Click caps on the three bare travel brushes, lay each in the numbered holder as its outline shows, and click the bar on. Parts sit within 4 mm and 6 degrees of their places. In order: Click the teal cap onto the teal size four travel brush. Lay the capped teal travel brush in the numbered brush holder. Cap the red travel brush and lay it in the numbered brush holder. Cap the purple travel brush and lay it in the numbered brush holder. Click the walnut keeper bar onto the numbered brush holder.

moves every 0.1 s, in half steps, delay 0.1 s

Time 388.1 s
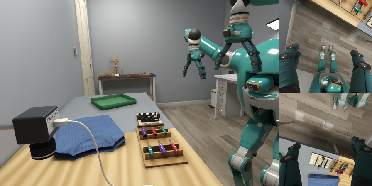C512 R580535507500600501551500414126t500425646i512574647m488574647e596471580 L588516407500600500448500586126t500575645i512426647m488426647e655463375

hold
B501499499
B505495498
B509491496
B514486494
B519481491
B523477489
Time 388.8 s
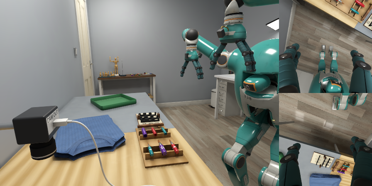C512 R574534510500600501550501413126t500425646i512574647m488574647e590471583 L581516410500600500450500586126t500575645i512426647m488426647e645463378

B526474488
B529470487
B531468485
B534466484
B536464483
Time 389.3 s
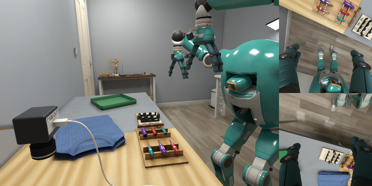C512 R554534522500600501545500411126t500425646i512574647m488574647e573471595 L556516421500600500454500589126t500575645i512426647m488426647e617463386

B536463483
B536463483
B536463483
B535464483
B535464484
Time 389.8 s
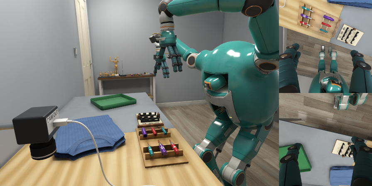C512 R529535538500600501539500408126t500425646i512574647m488574647e553471610 L524516438500600500460500592126t500575645i512426647m488426647e583463399

B533466485
B530469486
B527473487
B524476488
B520480490
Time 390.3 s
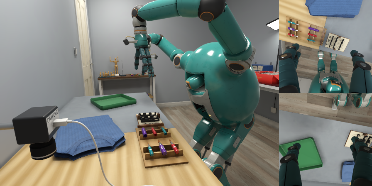C512 R509535553500600500534500406126t500425646i512574647m488574647e538471622 L498516453500600500465500594126t500575645i512426647m488426647e557463411

B516484493
B512488495
B507493497
hold
hold
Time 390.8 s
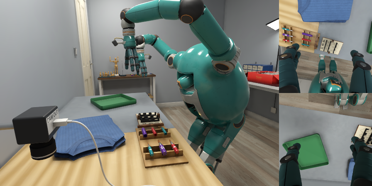C512 R501535560501600500532500405126t500425646i512574647m488574647e532471627 L488516460500600500467500594126t500575645i512426647m488426647e548463415

hold
hold
hold
R493510513500498500500t500505500i500495500m500495500 L503510486500492500500t500495500i500505500m500505500
R490518523500496500500t500512500i500488500m500488500 L508518471500484500500t500488500i500512500m500512500
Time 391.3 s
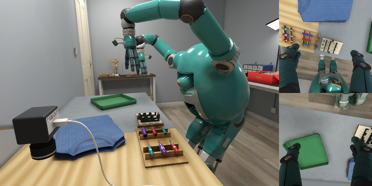C512 R501535560500600501533501405126t500425646i512574647m488574647e532473628 L489516459500600500466500594126t500575645i512426647m488426647e548463414

R488524523500492500500e464590531 L508522467500482500500t500488500i500512500m500512500
R478538532500488500500t500510499i500489499m500489499e458626533 L511530455500474500500t500490500i500511500m500511500
R461568547500478500500t500507499i500490499m500490499e470646532 L517550429500458500500t500493500i500511500m500511500
R461572539500476500500t500506500i500489500m500489500e489602519 L519552423500456500500t500494500i500511500m500511500
R476546508502482502500t500506500i500488500m500488500e498514502 L514536447500470500500t500494500i500511500m500511500
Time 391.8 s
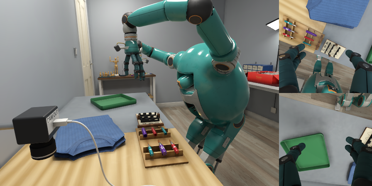C512 R494547569501600499545499411099t500440645i512556646m488556646e525504636 L492526445500600500441500581099t500560646i512443647m488443647e555467403

R491518485502488502500t500506500i500487500m500487500e497454488 L508518473500486500500t500494500i500511500m500511500
R494510478502492502500t500507500i500488500m500488500e491454485 L505512482500490500500t500493500i500511500m500511500
R494510478500494500500t500508500i500488500m500488500e485476485 L505512482500490500500t500492500i500511500m500511500
R495508480498494500500t500509500i500488500m500488500e479512489 L505512482500490500500t500492500i500512500m500512500
R497508480500492500500t500509500i500488500m500488500e469542490 L505512482500490500500t500491500i500512500m500512500
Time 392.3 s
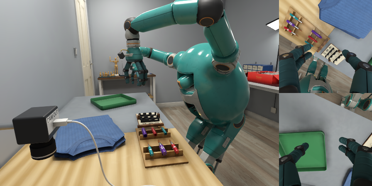C512 R492552565500600501553500415072t500450646i512539647m488539647e521498633 L494531438500600500430500572074t500550646i512459647m488459647e559468399

R497510480500492500500t500509500i500488500m500488500 L505512482500490500500t500491500i500512500m500512500
R494510478500494500500t500509500i500488500m500488500 L505512480500490500500t500491500i500512500m500512500
R494510478500494500500t500512500i500488500m500488500 L505514480500488500500t500490500i500513500m500513500
R494510478500492500500t500512500i500495500m500495500 L503512482500488500500t500488500i500511500m500511500
R495512454500488500500t500512500i500495500m500495500 L509526463500480500500t500488500i500506500m500506500
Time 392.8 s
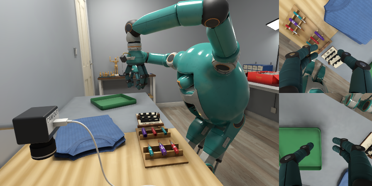C512 R490555560500600500559500419041t500464646i512522647m488522647e513509629 L496534432500600500423500564043t500537646i512477647m488477647e561470396

R496512408500482500500t500512500i500496500m500496500e414570414 L519548428500460500500t500487499i500504499m500504499
R496510380500480500500t500509500i500499500m500499500e406540390 L523566402500446500500t500493499
R498504386500482500500t500509498i500491498m500491498e427498401 L525570394500442500500t500490497i500509497m500509497
R503500400500484502500t500503500i500499500m500499500e444476410 L527568400500444500500t500497500i500501500m500501500
R505500401498484500500t500507497i500494498m500494498e452474409 L527568404500444500500t500496501
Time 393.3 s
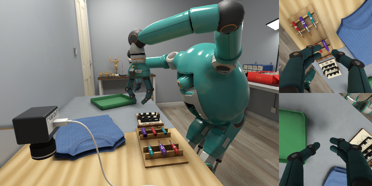C512 R489557534500600501571500430020t500479645i512516646m488516646e492516604 L501549410500600500404500527020t500522644i512485645m488485645e572477386

R506502391498482500500t500517494i500488496m500488496e457474399 L524574410500448500500t500499500i500500501m500500501e529526478
R507502377498480500500t500502500i500499500m500499500e462482380 L519578423500456500500t500487495i500509497m500509497
R513502369498478500500t500496503i500505502m500505502e469498372 L512574447498472500500t500499500i500499500m500499500
R519504370500476500500t500491504 L506562476498486500500i500497501m500497501
R525504370500474500500e493498368 L502540494t500505503
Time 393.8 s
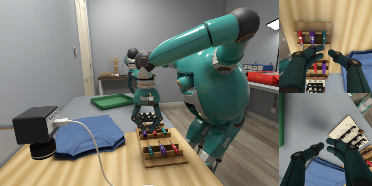C512 R491558502500600501583500444013t500484645i512514646m488514646e482513570 L507570391500600500401500488010t500515643i512487645m488487645e575485382

R531504370498472500500e505478373
R539506373498470500500e517480374 L500504500
R547506374498468500500 L500500502
R554508380498466500500
R562510383498464500500
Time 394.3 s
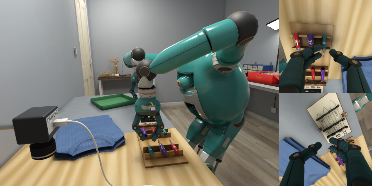C512 R501560467500600501595500470019t500481645i512517647m488517647e488510535 L507573390500600500401500487019t500519646i512483647m488483647e574485382

R568510385498464500500
R572510389498464500500
R571518397498464500500
R566532405498466500500
R547544431498476500500
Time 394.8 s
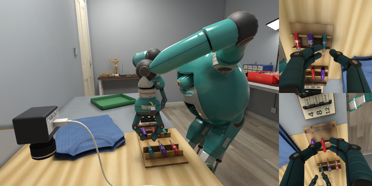C512 R520564436500600501600500504019t500481645i512517647m488517647e507510506 L507573390500600500401500487019t500519646i512483647m488483647e574485382

R523552462498488500500
R505542488498496500500
R500520498
hold
hold
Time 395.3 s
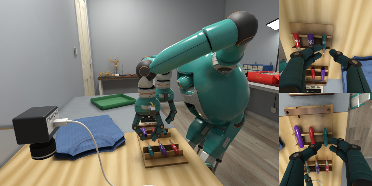C512 R524573429500600501599500513019t500481645i512517647m488517647e512514502 L507573390500600500401500487019t500519646i512483647m488483647e574485382

R500526498 L506528494
R498552496 L509554487
R498556496 L505556490
R498540496 L502542496
R500522500 L500522500
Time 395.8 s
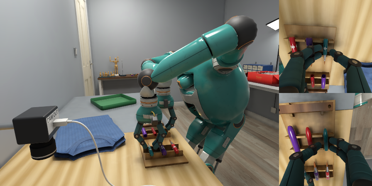C512 R524583428500600501599500513019t500481645i512517647m488517647e514519501 L508583389500600500401500487019t500519646i512483647m488483647e573489381

hold
L500500500
hold
Rt500504500i500496500m500496500 Lt500495500i500505500m500505500
Rt500505500i500495500m500495500
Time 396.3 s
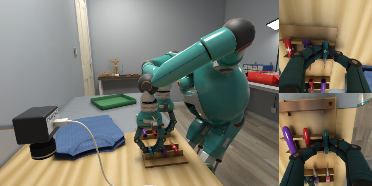C512 R524584428500600500599500513019t500481645i512517647m488517647e514520501 L508584389500600500401500487019t500519646i512483647m488483647e572490381

Rt500505500i500495500m500495500 Lt500495500i500506500m500506500
Rt500505500i500494500m500494500 Lt500495500i500506500m500506500
Rt500505500i500494499m500494499 Lt500499500i500503500m500503500
Rt500501500i500493499m500494499 Lt500493496i500506497m500506497
Rt500504498i500495498m500495498 Lt500485492i500511494m500511494
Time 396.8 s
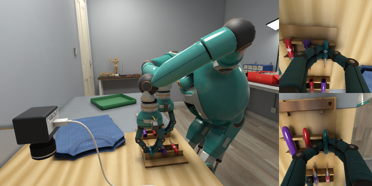C512 R524584428500600500599500513009t500487646i512513648m488513647e514520501 L508584389500600500401500487009t500514646i512488648m488488648e573490381

Rt500512494i500490496m500490496 Lt500479489i500515492m500515492
Rt500520490i500486493m500486493 Lt500480490
Rt500520490i500485493m500484493 Lt500481491i500514494m500514494
R500500500496500498500t500517492i500486494m500486494
R500498502478500498500t500513494i500489495m500489495 L500496500
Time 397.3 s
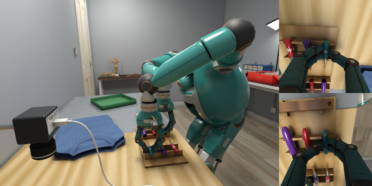C512 R524584428500600500599500513006t500489645i512511647m488511647e513520502 L508584389500600500401500487006t500512645i512489646m488489646e573490381

R498490506464500497500 L500490500
R499472508480500499500 L500472504502498498500
R497458508505498510500t500514493i500488495m500488495 L501458510501498492500
R485454519514498535500t500515493m500487495 L502456530504496476500
R472460536514498557500t500513494i500489496m500489496 L502460552507492459500
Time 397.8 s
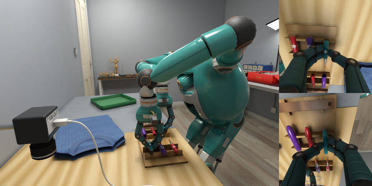C512 R523578430495599488599507514006t500488645i512511647m488511647e506515508 L508578390505600501401505486006t500512645i512489646m488489646e571487383

R467466538506496564500t500514493m500488495 L500464560507492453500e421492544
R466472528498494560500t500516492i500487494m500486494 L502470560509492455500e425498545
R463478521494492553500t500518491i500485493m500485493 L504476562509492461500
R461484517493492541500t500516493i500486494m500486494 L506484564508492469500
R463490515494492526500t500513494i500489495m500488495 L506490562505492480500
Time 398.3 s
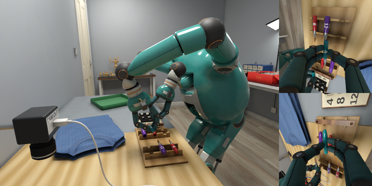C512 R512569438445583487581556518005t500489645i512511647m488511647e506503508 L510569407542590510412543480006t500512645i512489646m488489646e553487394

R467498512497494514500 L508496552501492488500
R480500507500496506500 L506498530
L501500510
L500502500502500500500
hold
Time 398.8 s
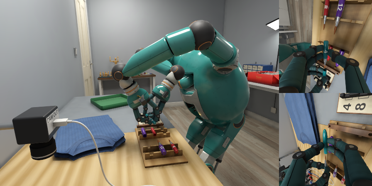C512 R507568440438577484574564520006t500489645i512511647m488511647e504502510 L511568416548587513416550477006t500512645i512489646m488489646e550488396

hold
R500498498
R500496496t500512495i500490496m500490496 L498500504t500484493i500513495m500513495
R503498486t500511495i500491496 L495500514i500512495m500512495
R506500476t500510496 L494500524t500485493
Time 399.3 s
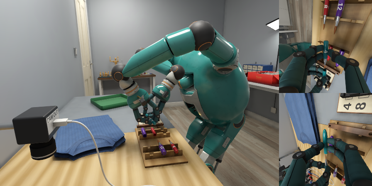C512 R506568439438577484574564520006t500489645i512512647m488511647e505502509 L511568416548587513416550477006t500512645i512489646m488489646e550488396

R508500473i500491497m500491496 L494500524i500511495m500511495
R507500479 L493498521t500486493
R503500490498498500500i500492497 L497500512t500486494
R502500496 Li500511496
L500500502
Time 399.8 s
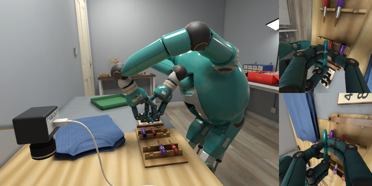C512 R508568434438577483574564520006t500488645i512512647m488511647e508503506 L510568421548587513416550477006t500512645i512489646m488489646e548488398

hold
Rt500511495i500490496m500490496 Lt500489496i500508497m500508497
Rt500513495i500489496m500489496 Lt500496499i500503499m500503499
Rt500514493i500488495m500488495 Lt500501500i500499500m500499500
Lt500502500i500498500m500498500
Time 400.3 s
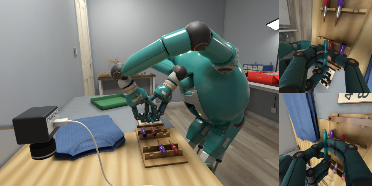C512 R508568434438576483574564520006t500488645i512511647m488511647e508503506 L510568421548587513416550477008t500513646i512488646m488488646e548488398

Lt500503500i500497500m500497500
Rt500511495i500490496m500490496 L500500500t500503500i500496500m500496500
Rt500509497i500492497m500491497 Lm500497500
Lm500497500
Rt500510496 Lt500501500
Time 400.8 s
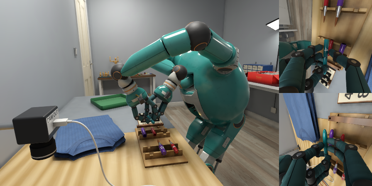C512 R508568434438577483574564520006t500488645i512511647m488512647e508503506 L510568422548587513416550478016t500517646i512484647m488484646e548488398

Lt500501500i500499500
L498496500t500501500
R498500504 L488478499t500501500
R495500512498498496500 L480458503500502504500
R481500543487490487500 L482446529499506512500
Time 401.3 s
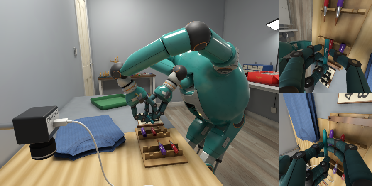C512 R508568434438577482574564520006t500488645i512511647m488511647e506503507 L508565421548587513416550478018t500518646i512483647m488483646e548486399

R465498577478482473500 L490442559498510522500e517448509
R457500599474476466500t500511495m500491496 L495444579498514528500e523442508
R457502605471472462500t500512494i500490496m500490495 L498452586500516530500e519450511
R457504603471466456500t500514494i500489496m500489495e436554725 L498462592502516532500
R457508599471462454500t500514493i500489495m500488495 L499472596502516534500
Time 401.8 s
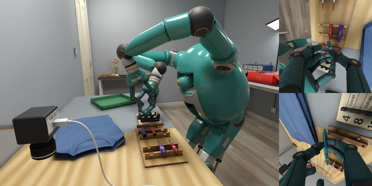C512 R500568457468583455585546524006t500489645i512511647m488511647e483508554 L505551440528596508405529488019t500518646i512483647m488483646e552473401

R462508581475466462500 L496480584502514530500
R470506560480472469500 L495490569504510524500
R475510548484472471500t500512495i500490496m500490496 L494500559506510522500
R473512546484472469500t500509496i500492497m500491497 L492506561506510522500
R473514546484470469500e522568559 L492508563506510522500
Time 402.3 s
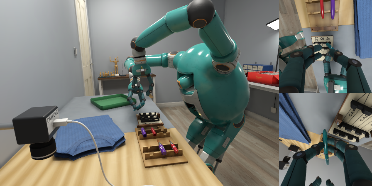C512 R492571475512575435587523543006t500489645i512511647m488511647e486515588 L504548460504600509400504500019t500518646i512483647m488483646e552468405

R473520550484466465500e525600538 L489512567506510526500
R476526554481460461500t500511495i500491496m500490496e523598514 L487518571506512528500
R476526554479456461500t500513494i500490496m500489495 L485522573508512528500
R477524550481458463500t500514493i500489495m500488494 L485524569510510527500
R479524544484462467500m500488495 L488524561510510525500e480496531
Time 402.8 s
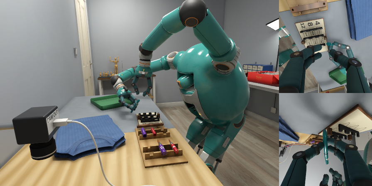C512 R486576490557552436573505569006t500488645i512511647m488511647e490538589 L500552480481597515403479510019t500519646i512483647m488483646e546466413

R484522535486468475500 L489520547507508520500e484494529
R491512521493480484500t500514494 L494512528505504512500
Rt500512495i500490496m500489496
Rt500509496i500492497m500492496
R500502500
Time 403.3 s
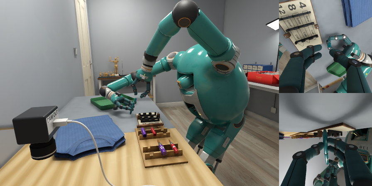C512 R484579496575536445559500581006t500489645i512511647m488511647e490542581 L498556488470593521407467513019t500519646i512483647m488483646e544466417

hold
Rt500510496m500492497
hold
R500502500 L500506498
R500510500 L502522496
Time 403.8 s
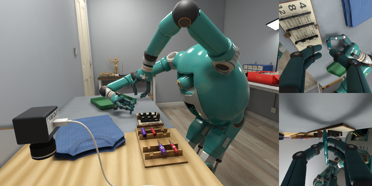C512 R484579496575537445559500581006t500488645i512511647m488512646e490542581 L498556488470593521407467513019t500519646i512483647m488483646e544466417

R500516500 L502534496
R500516500 L498534498
R500510500 L496526502
L496518502
R500502500 L496514502
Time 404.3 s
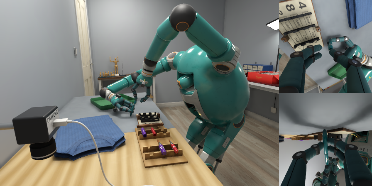C512 R484583496575537446559500581006t500488645i512511647m488512647e490544580 L498563488470593521407467513019t500518646i512483647m488483646e541470418

Rt500511495i500491497m500490496 L498514502
Rt500513494i500490496m500489496 L498514502
Rt500514493i500489495m500488495 Lt500503501
Lt500505502
Lt500506503
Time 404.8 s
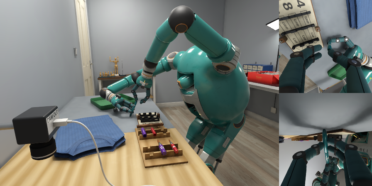C512 R484583496575537446559500581005t500489645i512511646m488511647e490544580 L497565488469593521407466513015t500514643i512483647m488483646e540471418

Rt500513494i500489496 Lt500508503
Lt500508504
R498500500 L496514500t500509504
hold
Rt500504499i500491496m500495498 L496514502t500510504
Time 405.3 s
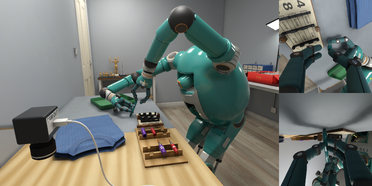C512 R484582496575537445559500581000t500494642i512510646m488508645e490544580 L497565488469593521407466513015t500515644i512483647m488483646e540471418

Rt500499501i500496499m500498500 Lt500511504
Lt500512504
hold
Ri500496498m500499499 Lt500513505
L492512505t500513505
L490514505t500513505
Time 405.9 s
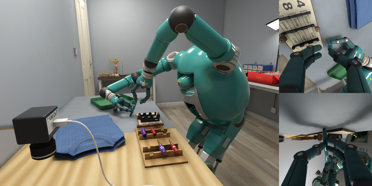C512 R484582496575537445559500581000t500493643i512511646m488508645e490544580 L497564488469593521407466513017t500517645i512483647m488483646e540471418

Rm500499500 L492522507t500513504
L494530506
L494536504
L492540503t500514505
L488538501t500516506e485516509
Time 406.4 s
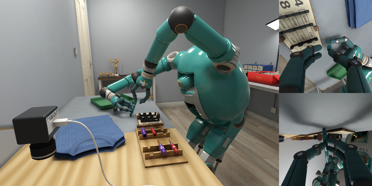C512 R484582497575537445559500581000t500493643i512511646m488509646e490544580 L497565489467592521407464513014t500513642i512483647m488483646e539471419

R496502500 L496502500500500500500t500520507i500499500m500499500
L496500502t500523509
Lt500518505
Rt500501500i500498500m500498500 Lt500495499
Rt500502499i500498499m500497499 Lt500488496
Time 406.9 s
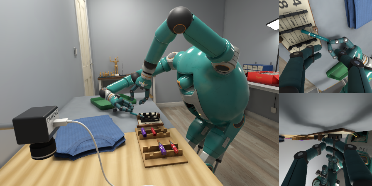C512 R483582497575537445559500581000t500493643i512507645m488507645e490544580 L496565489467592521407464513034t500533649i512482647m488482646e539471419

Rt500503499i500497499m500497499 Lt500487496
Rt500504499i500497499m500497499
Rt500499503i500500502m500499502
R500502500t500499503i500500502m500499502
R500490498502498504500t500487502i500512502m500512501 L512490499496500494500t500499500
R502468496507496510500 L534472498491502485500
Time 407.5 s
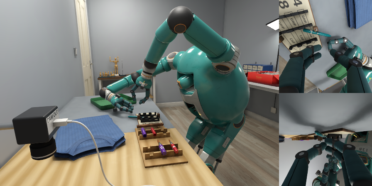C512 R483582497575537446559500581000t500494645i512506646m488505647e490543580 L496565489468592521407465513021t500520646i512482647m488482646e540470419

R503460492520490523500t500489500i500510500m500511500 L558450496482504475500
R509472483537480544500 L582434494475504464500
R512486475546476557500 L584432496475504462500
R512494473548476561500 L568446497482502469500
R512498473548476563500 L542466497488500479500
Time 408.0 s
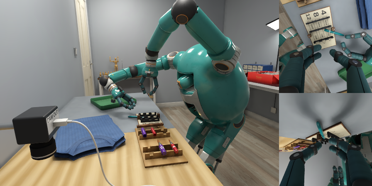C512 R485576493562574473547493588018t500482646i512517646m488517647e484525572 L514550487494600504402493519020t500519646i512482647m488482646e545460423

R514502473548478563500 L518486499493500490500
R512508477542482555500 L504498500
R509516483529488542500
R505516492518494527500
R502508498507498512500
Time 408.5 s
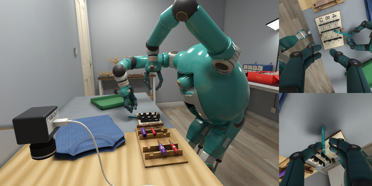C512 R487579488520597513538480590018t500482646i512517646m488517647e483513553 L518547487500600500402500519020t500519646i512482647m488482646e545460424

hold
hold
hold
hold
R504524500500502500500
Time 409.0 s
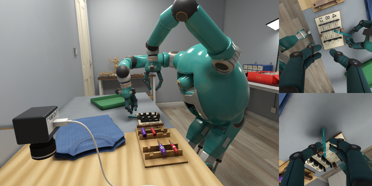C512 R486579488517597515538480590018t500482646i512517646m488517647e483513553 L518547487500600500402500519020t500519646i512482647m488482646e545460424

R506546502
R504546502502502500500
R500532500
R500516500
hold
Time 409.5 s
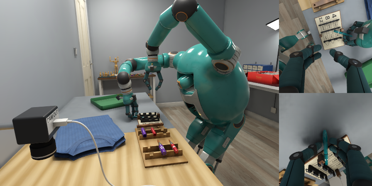C512 R487588488517597515540479589018t500482645i512517646m488517647e483518552 L518547487500600500402500519020t500519646i512482647m488482646e545460424

hold
Rt500504500i500495500m500495500
hold
R500502500t500504500m500495500
Rt500504500i500495500m500494500
Rt500505500i500495500
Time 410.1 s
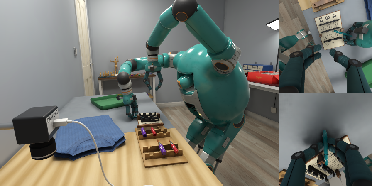C512 R487588488517597515540479589010t500486645i512513647m488514647e483518552 L518547487500600500402500519020t500519646i512482647m488482646e545460424

Rt500499500i500499500m500494499
Rt500499500m500492499
Rt500506498i500495498m500493498
Rt500513495i500491496m500490496
Rt500517493i500487495m500486494
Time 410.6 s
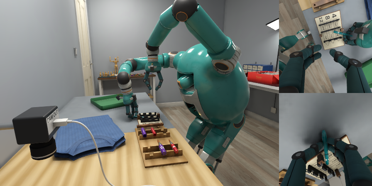C512 R487588489517597515539479589007t500488645i512511647m488513648e483518552 L518547487500600500402500519020t500519646i512482647m488482646e545460424

R500498498496500498500m500486494
R500484500493500490500
R498466504483502481500i500487495
R496450506468504474500
R497444508462506473500
